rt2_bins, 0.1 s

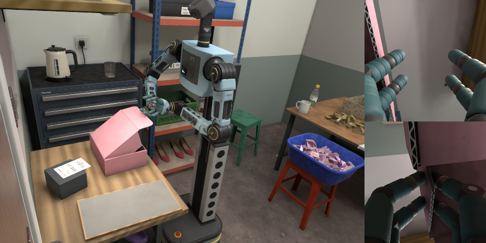R 464 -93 140, 95 29 -8, -29 96 6, 0, tips 18 -5 131, 19 8 131, -19 8 131, -19 -5 130. L 358 19 271, 97 11 23, -23 -3 97, 51, tips 19 35 131, 19 -32 131, -19 -31 131, -19 35 131. Base. Camera 769 1182 823, -43 -78 -45, -90 43 9

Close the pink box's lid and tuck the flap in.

0 128 128 128 128 128 128 255 128 128 128 128 128 128 128 128 128 128 128 128 128 128 125 129 125 128 126 128 128 128 128 128 128 128 127 128 128 128 128 128 128 128
